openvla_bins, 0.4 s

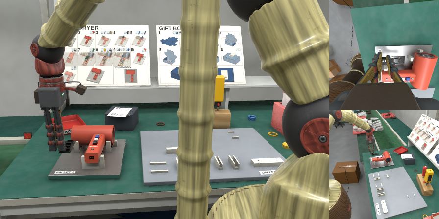R -316 99 862, -2 95 32, -7 -32 95, 13. Base. Camera 475, 1 -95 -32

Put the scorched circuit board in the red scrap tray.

149 92 147 128 121 126 16 128 128 128
